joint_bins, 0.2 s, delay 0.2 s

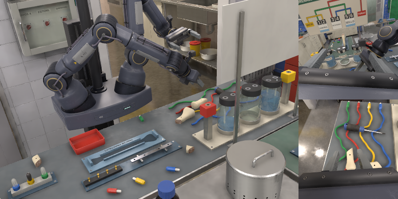R joints -54 67 1 74 38 31 102, 323 377 126, -14 67 -73, 98 21 1, 46. L joints 74 -15 -26 140 75 91 17, 238 399 306, 100 -4 -8, -6 -96 -27, 110. Torso joints 538. Base. Camera 1340 -429 741, -78 41 -47, 51 86 -9

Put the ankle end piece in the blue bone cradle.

127 138 127 122 127 126 128 106 128 128 128 128 128 128 128 255 128 128 128 128
